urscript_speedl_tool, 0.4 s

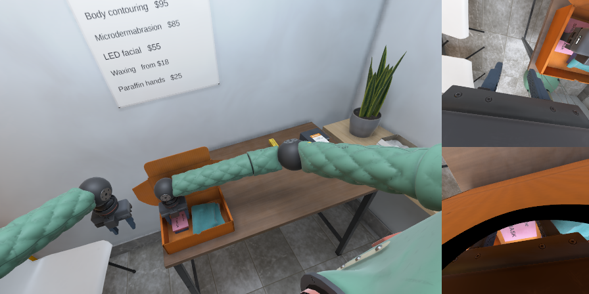R -285 819 514, 0 100 0, 95 0 30, 69. L -427 661 391, 0 100 0, 96 0 29, 50. Base. Camera 856, -7 64 77, 99 12 0

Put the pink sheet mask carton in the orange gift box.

speedl(in_tool([0.001, 0.003, 0.011, 0.01, -0.02, 0.00]), a=5) # right
rq_move(99) # right
speedl(in_tool([0.000, 0.000, 0.000, 0.00, 0.00, 0.00]), a=5) # left
rq_move(140) # left
set_base([0.000, 0.000, 0.000])
